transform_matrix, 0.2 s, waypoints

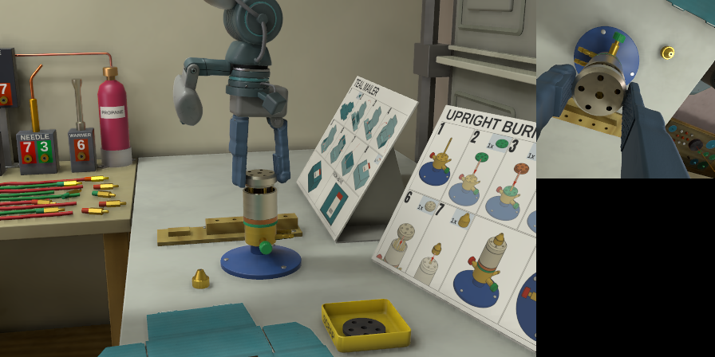R 607 -131 150, -8 1 -100, -97 24 8, 55. Base. Camera 97 -1012 427, 52 82 -26, 84 -54 -1
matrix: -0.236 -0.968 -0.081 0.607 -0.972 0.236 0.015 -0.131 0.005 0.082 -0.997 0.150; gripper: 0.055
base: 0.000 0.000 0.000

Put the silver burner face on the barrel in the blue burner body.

matrix: -0.236 -0.969 -0.077 0.608 -0.972 0.236 0.014 -0.131 0.005 0.078 -0.997 0.142; gripper: 0.045
